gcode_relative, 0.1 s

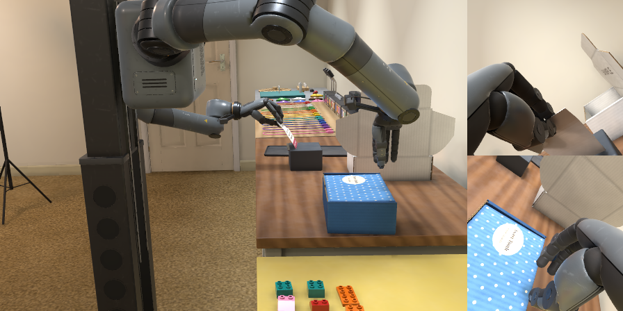R 572 -76 938, 0 0 -100, 20 98 0, 28, tips 17 25 123, 26 69 125, 6 69 124, -15 70 121. L 336 416 949, 78 -3 -62, -62 3 -78, 0, tips 17 -40 123, 24 -51 125, 6 -54 124, -12 -46 120. Base. Camera 297 -1220 1247, -7 97 -25, 100 6 -4

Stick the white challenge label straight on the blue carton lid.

T1 G91 G1 X0.0 Y0.0 Z0.0 A0.0 B0.0 C0.0 S28.4
T2 G91 G1 X2.8 Y-15.1 Z3.8 A-0.6 B1.0 C-3.7 S0.0
